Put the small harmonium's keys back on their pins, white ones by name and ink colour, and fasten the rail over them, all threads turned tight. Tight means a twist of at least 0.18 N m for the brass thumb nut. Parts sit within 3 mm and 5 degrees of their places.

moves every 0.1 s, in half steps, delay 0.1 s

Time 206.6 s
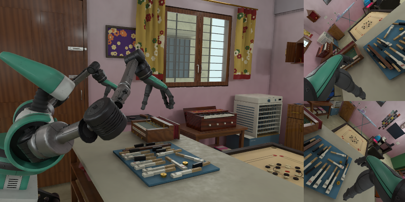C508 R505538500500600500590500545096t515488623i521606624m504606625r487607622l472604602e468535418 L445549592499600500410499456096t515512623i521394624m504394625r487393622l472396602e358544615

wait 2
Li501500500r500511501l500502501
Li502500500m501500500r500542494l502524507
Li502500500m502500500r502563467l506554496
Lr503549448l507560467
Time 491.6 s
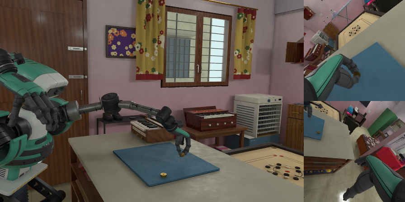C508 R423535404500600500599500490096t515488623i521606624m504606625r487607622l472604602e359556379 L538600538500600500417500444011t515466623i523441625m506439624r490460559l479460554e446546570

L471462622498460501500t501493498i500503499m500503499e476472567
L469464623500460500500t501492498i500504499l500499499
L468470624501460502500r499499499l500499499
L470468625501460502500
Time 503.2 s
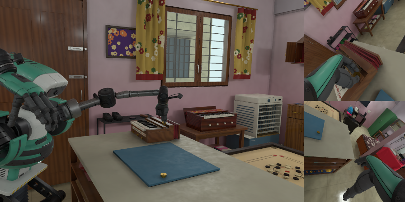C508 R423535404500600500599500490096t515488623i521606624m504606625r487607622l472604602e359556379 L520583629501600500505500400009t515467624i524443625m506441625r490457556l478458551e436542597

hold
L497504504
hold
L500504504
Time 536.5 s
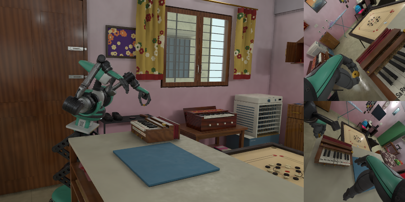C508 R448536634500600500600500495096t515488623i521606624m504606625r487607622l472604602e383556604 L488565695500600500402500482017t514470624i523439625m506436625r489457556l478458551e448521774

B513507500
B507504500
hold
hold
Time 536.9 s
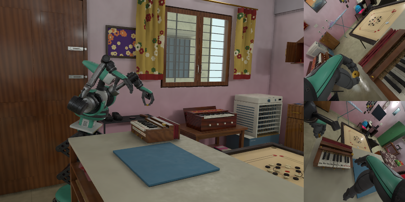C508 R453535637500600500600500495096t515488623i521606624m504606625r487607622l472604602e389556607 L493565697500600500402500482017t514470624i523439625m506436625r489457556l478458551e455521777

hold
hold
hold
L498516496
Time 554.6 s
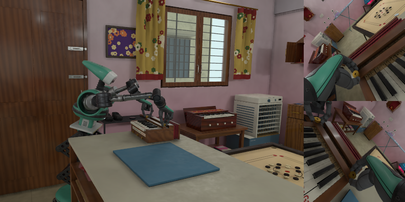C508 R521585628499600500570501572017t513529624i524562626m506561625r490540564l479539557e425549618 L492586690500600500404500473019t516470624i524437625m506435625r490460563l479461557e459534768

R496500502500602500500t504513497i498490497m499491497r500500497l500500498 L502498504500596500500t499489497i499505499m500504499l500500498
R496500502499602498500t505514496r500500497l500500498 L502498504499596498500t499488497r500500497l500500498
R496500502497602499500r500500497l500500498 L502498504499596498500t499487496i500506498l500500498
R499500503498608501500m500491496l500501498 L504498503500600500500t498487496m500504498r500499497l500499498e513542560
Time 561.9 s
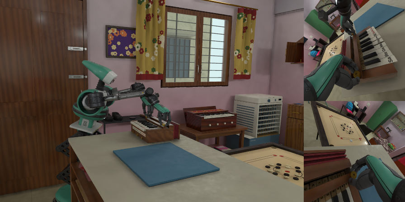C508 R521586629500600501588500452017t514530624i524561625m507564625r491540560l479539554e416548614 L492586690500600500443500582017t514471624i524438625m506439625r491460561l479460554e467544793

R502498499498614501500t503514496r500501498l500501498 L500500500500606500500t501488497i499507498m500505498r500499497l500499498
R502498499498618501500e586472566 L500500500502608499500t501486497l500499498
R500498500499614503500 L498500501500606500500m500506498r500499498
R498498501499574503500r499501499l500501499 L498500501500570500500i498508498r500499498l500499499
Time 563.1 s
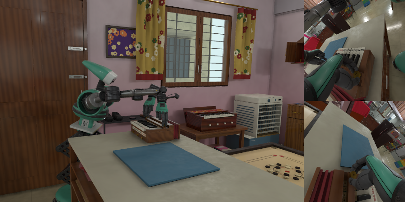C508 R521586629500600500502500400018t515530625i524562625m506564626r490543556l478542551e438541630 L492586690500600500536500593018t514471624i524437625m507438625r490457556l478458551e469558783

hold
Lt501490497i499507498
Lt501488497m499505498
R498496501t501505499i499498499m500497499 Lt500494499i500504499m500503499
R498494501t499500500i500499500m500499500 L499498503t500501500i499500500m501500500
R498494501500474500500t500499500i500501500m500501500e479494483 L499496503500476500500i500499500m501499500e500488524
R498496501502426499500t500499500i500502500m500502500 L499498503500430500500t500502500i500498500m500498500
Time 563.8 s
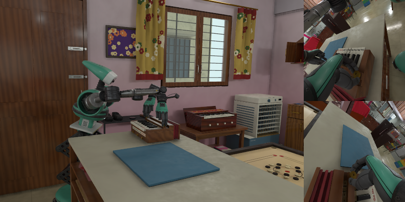C508 R521585629500600500501500400019t515529625i524563626m506564626r490543556l478542551e438540630 L492586690500600500536500593019t514471624i524437625m507438625r490457556l478458551e469558784

R497496504502394499500t500498500i500503500m500503500 L498498501499400498500t500502500i500498500m500498500
R496500502500386500500t500497500i500503500m500503500e417526437 L498498501497394499500t500503500i500498500m500498500e492444548
R498500501502388499500t500496500i500505500m500503500r500498504l500499503 L499496498497394499500t500503500i500497500m500497499
R498502501502386499500 L500498500498392501500
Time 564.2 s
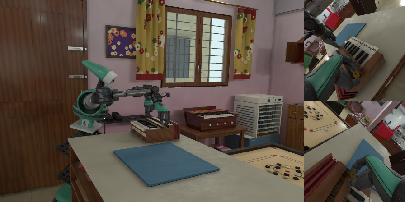C508 R521585629499600500561501421025t515527625i524566626m506567626r490543556l478542551e425543619 L492586690500600500476500597024t514474624i524434625m507434626r490457556l478458551e468550794

R497502499502386499500t500499500r500498507l501498506 L499500498498392501500m500497500r500501502l500501501
R499500498501388497500r500500504l500499503 L499498498499396498500t501500500r500502504l501502503e484446448
R499500498502392499500r500500503l500500503 L499498498499400498500r501503505l501502505
R499500498502394499500r500500502l500500502 L500498500500400500500t501500500m499500500r500501506l500500504e478464420
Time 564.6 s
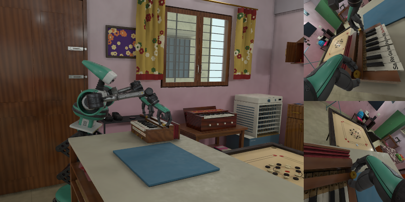C508 R520585629499600500600501490030t515524625i524569626m506569626r490541562l478540556e414550613 L492586690500600500416500554029t514475624i524432625m507431625r490458558l478459552e465538789

R500500500502394499500t500503500i499498500m501498500r500499503l501499503e538502515 L498500501500400500500i500501500l500501506e483494408
R502500499502390499500t500507500i499494500m501494500 L498500501500396500500t501495500i500505500m500505500r500500505
R502496499502386499500i500494500 L497500499499394503500i500505500m500505500
R498504501502410499500t500506499i500494499m500493499 L496502500501416502500t501500500i500506500m500505500
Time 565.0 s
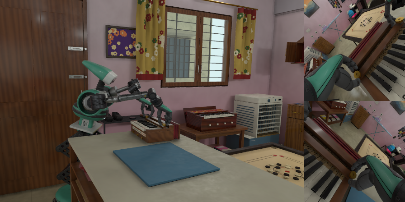C508 R520585628500600499571501570022t515529625i523566626m507565626r490540566l479539559e427550618 L492585690501600499403500474025t515474624i524435626m506433625r490460565l478461560e460536767

R499502503502454499500t499502499i500498499m500498499 L496502500503456501500i500506500m500505500
R500500500500512500500t500507498i500498499m500496498l500500499 L498500501503510501500i500506500m500505500
R500500500498568501500t499513496i499496499m500495497r500500497l500500498e437496459 L497500499501566502500i499501500m500505500
R498500501498602501500t500517495i499494498m499493497l501500497 L497500499500598500500t500498500i499503499m500501500
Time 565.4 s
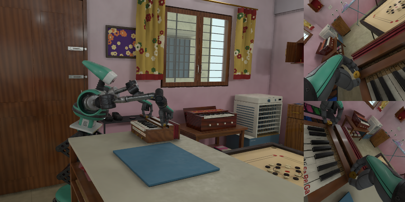C508 R521585629500600500552500586019t516529625i524563625m507564626r490540566l479539559e431551621 L492586690500600500412500453021t515475624i525439626m506439625r490460566l478461560e459537763

R498500501499610498500m499492497r500500497 L496500500500604500500t500493499i499506498m500502499r500500499l501500499e527500595
R501500502501608497500t501514496r500500497l501501497 L497500499500600500500t500488497i499509497m500504497r500500497l501500497
R501500502501604497500r500500497 L496500497500598500500t501486496i498511496m500506497
R500500500500604500500r500500497l500500498 L497500499501598502500r500500497l501500497
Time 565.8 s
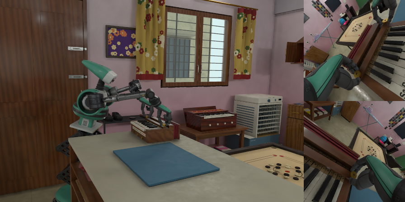C508 R520585629499600500596501528017t515531624i524562625m506564625r490540562l479539556e415550613 L492586690500600500402500522018t515472624i525438626m506440625r490460565l479461559e464537782

R502500499500608500500r500500497l500500498 L497500499501602502500t501489497r500500497l501500497e514542562
R500498500500614500500e537470522 L497500499501608502500r500500497
R500498500498616501500 L496500500500608500500r500500497l500500498
R499498498498614501500t502514496r500501498l500501498 L496498502499608503500t502489497r500500497l500500498
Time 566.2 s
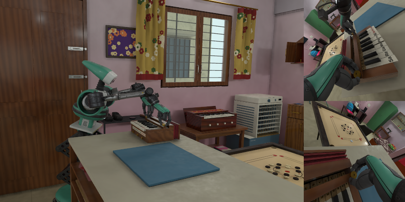C508 R521585629500600501583500444017t515531624i524562625m506564625r490540558l479540553e420545616 L492586690500600501451500587017t515471624i525438626m506440625r490460561l480461555e468549794

R499498498498616501500e581464559 L496500502499608503500
R499498498498618501500 L496500502501610502500r500499498l500499498
R499498498498618501500t500513496i499495499m500493498r499501499l500501499 L495500503501612502500
R497498499499612503500t500511497i499496499m500494498e585500582 L495500503501608502500t501492498i498509497m500506497e488494404
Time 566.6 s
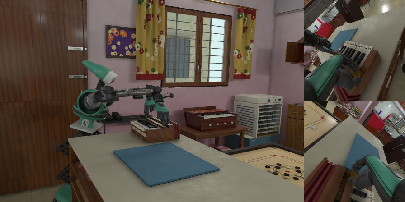C508 R521585629501600501524500403017t516531624i524562624m506564625r491541557l479541551e433540626 L492586690501600500517500599017t515471624i525438626m506439625r491460558l479461553e469557788

R498496501499574503500t500505499i500499500m500498499r500501500 L495498504501572502500t501497499i499504499m500502499l500500501
R496496502498526501500t501500500i500501500m500501500r501499501l500499501 L495496504501524502500t501500500i500499500m500499500r500501501l500501501e494476478
R496496502500464500500t501499500i500502500m500501500 L497496504501466502500t500501500i500498500e504476542
R496496502502414499500t500499500i500502500m500502500 L497496504501418502500t500501500i500498500m500498500
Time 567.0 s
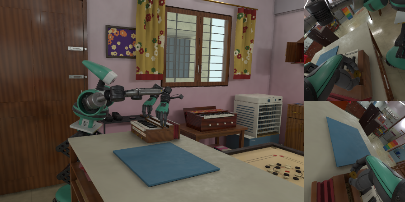C508 R521586628500600500471500404019t515529625i524562625m507565626r490541556l478541551e444540637 L492586690501600499563500578019t515472624i525437626m506439625r491460558l479460553e467555775

R496496502502388499500t500498500i500502500m500502500 L497498504501394502500t500502500i500498500m500498500
R496498502502382499500t499497500i500504500m500504500e411512425 L498498501498388501500t500504500i500495500m500495500r500500501l500500501
R499500503502384499500 L500500500498390501500i499495499m500494499r500500502l500500503
R499500503501390497500t500498500r500500501 L500498500498394501500t500501500r499499505
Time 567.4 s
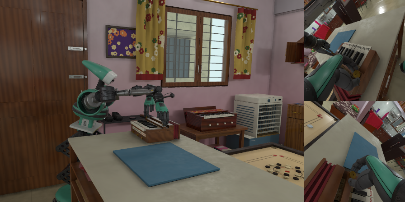C508 R521585629499600501540501408025t516527625i524566625m507568626r491541557l478540552e429541623 L492586690501600500501500600025t515474624i525433626m506434626r491460559l479461553e467548792

R498500501501390497500t500499500r499500503l501499504 L500500500498398501500t500500501i499499500m500499500r499500505l501501502
R500498500502388499500r499499504l501499503 L499498498498396501500r500499503l501500502
R500498500502390499500t499499500i500501501r499500506l501498503e465524481 L499498498498396501500i500501500r500500502
R499498498501394497500l500500504 L499498498499400498500r500500502l500500502e469444435
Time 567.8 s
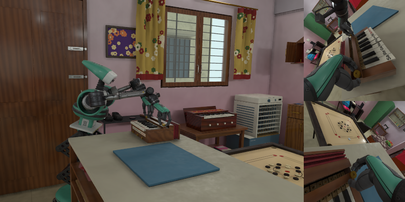C508 R520585629499600500594501465028t516525625i524568625m507569626r490540560l479540554e416548614 L492586690500600500432500574030t515476624i524430626m506431625r490460564l479462557e463533793

R499498498501396497500i500501500r500501503 L500500500500402500500
R501498497502398499500r500500502l500501503 L500498500500402500500e488502419
R502498499504398498500t500504500i500496500m500496500r500500502 L500498500500402500500t500496500i500503500m500503500l500499501e505542416
R502500499504392498500t500506500i500495500m500494500 L498502501499396503500t500494500i500505500m500505500e505560412
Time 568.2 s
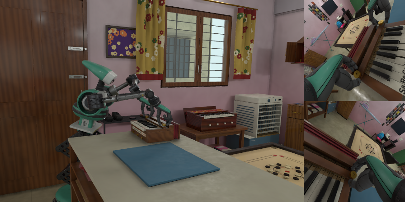C508 R520585628499600499588501547029t515525625i524569625m507569626r490540565l478539559e420550615 L492585690501600499400501503029t515475625i524431625m506431625r490460566l479462559e459529774

R500500500502394499500t500506500i500495500m500494500 L496506502499398503500t500494500i500505500m500505500
R501500502502430499500t500505500i500494500m500494500 L496504502501434502500t501500500i500505500m500505500
R499500503500480500500t500503499i500498499m500498499 L498502501503480501500i500505500m500505500
R498500501498542501500t500509497i499497499m500497498r500500498l501500499 L498500501503538501500i500505500m500505500
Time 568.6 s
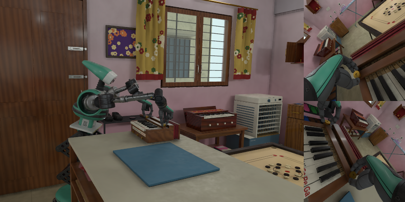C508 R521585629500600501547499588019t515529625i524563626m506563626r490541566l478540559e432551622 L492586690501600499414500449021t513473625i524438625m506438625r490460566l478461559e457535762

R498500501498588501500t501515495i499495498m500495497r500500497l501500497e416496449 L497500499503584501500m500505500
R498498501499606498500t502516495m499493497r500500497 L497500499501600502500t501493498i499502499m500501499
R499500503499606498500t502514496i499494498r500500497l500500497 L497500499501600502500t500487497i499505498m500503498r500500498l500500498
R501500502499604498500t503513496r500500497 L497500499500598500500t500483496i498509497m500505497r500500497l501500497e523518586
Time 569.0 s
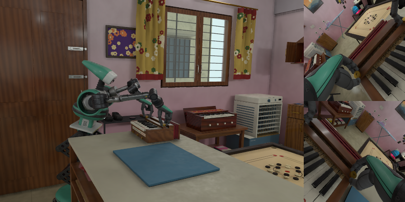C508 R520586629499600500588501547018t514531624i524563625m506564625r490540563l479540557e417550613 L492586690500600500400500503018t515472624i524438626m506440626r490460566l478461559e463536779

R501498502499604498500r500500497l500500498 L498500501500596500500t500485496m500507497r500500497
R501498502499604498500r500500497l501501498 L498500501500596500500r500500497l501499497
R501498502499608498500e520470515 L498500501501600502500r500500497
R501498502497612499500r500501497l500501498 L498500501501604502500r500500497l500500498
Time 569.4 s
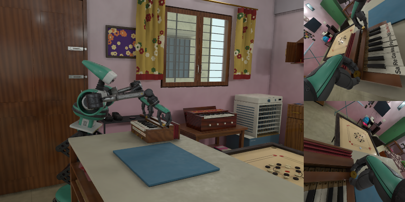C508 R520586629499600501599501484018t515531624i524563625m506563625r490540560l479540554e414549613 L492586690501600500420500560017t514470624i524438626m507439625r490460562l479460556e466540790

R500498500497612499500 L498500501501606502500t501487497i499510497r500500497l500500498e512556512
R502498499498614501500 L498500501501606502500
R500496500498616501500i499493498r500501499l500501499 L496500502501608502500r500499498l500499498e507546463
R500496500498618501500 L496502502501610502500
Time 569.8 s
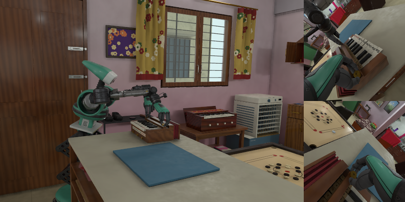C508 R521586629500600501556501417018t515531624i524563625m506563625r490541557l478541552e425542620 L492586690501600501484500599017t514470624i524438626m507439626r490460559l479460553e468552793

R499496498498618501500e588486583 L496502502501612502500e494518412
R500496500496602502500t501514496r499501499l500500499 L495502503501600502500r499499499l500499499e487492407
R498496501496560502500 L495500504501560502500
hold
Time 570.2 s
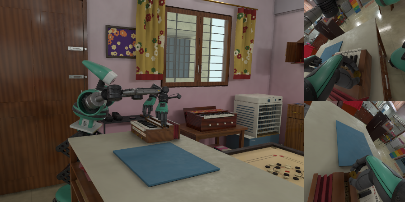C508 R521586628500600501479501402018t515530624i524563625m506563625r490542556l478542551e442539635 L492586690501600499557500582017t514470625i524438626m507439626r490459557l478459552e467555778

Rt501511498i499496499m501496499 L497500504t502487496r500499499
Rr500501500
Rt501507498i499497499m500497499 Lt502491498i499506498m499505498
Rt500502499i500499499m499499499r500499500 Lt500498500i500501500m500501500e501492502
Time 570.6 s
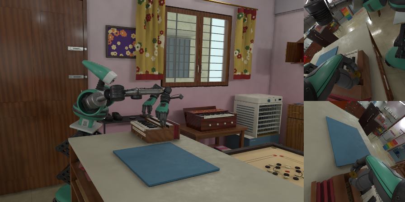C508 R521586629500600500470500405018t515530625i524563625m507563626r490543556l478542551e444539638 L492586690500600499564501577017t513471624i524439626m507439625r490458556l478458551e467555775

R498496501500486500500t500499500i500500499m499500500r500499500 L499498503502486499500t500501500i500499500m500499500r500501501
R500496500500444500500t500499500i500501500m500501500 L500498504502446499500t500501500i500498500m501498500e509486562
R498496501502404499500t500498500i500502501m500502500 L500498504500408500500t500502500i500498500m500498500
R497496504502386499500t500498499i500503500m500503499 L499498503498390501500t500502500i500498500m500498500e500460595
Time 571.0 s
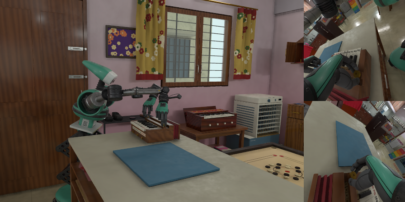C508 R521586628499600500496500400022t515528625i524564625m506565626r490542556l478542551e441539634 L492586690501600500543499590021t513472625i525436626m507436626r490459557l478458551e468553780

R497498504502384499500t499497500i500503500 L500498500498388501500t501505500i499494499m500495499r500500502l500501501
R500500500502388499500m500503500r500500502l500499501e418526439 L500498500498392501500t502503500i499494499m500495499r500501504l501503503e478424543
R500500500501392497500t500499500r500499504l500499503 L499498498497398499500m500497499r500502504l501502505
R498500501501394497500i500501500l501498506 L497498499497400499500t501499500i500499500r500500506l500501503e466410485
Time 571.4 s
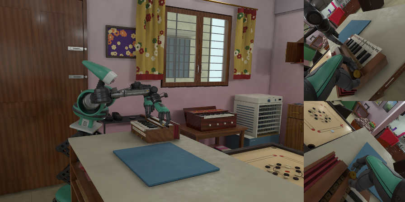C508 R521585629499600500570501429028t515525624i524568625m506568625r490542557l478541551e424542619 L492586690500600501467499594031t514476625i524430625m507430625r490460560l479461553e466542795

R497500499502394499500m501501500r500499506l501499504 L497500499498398501500t501499500i500501500r500499504l500500502
R499500498502394499500 L500500500498400501500r500499503l500500502
R499502498502396499500t500499500r500499505l500500502 L500500500498402501500i500501500r500500502e468452431
R501500497502398499500r500500502 L500498500499402498500l500500502
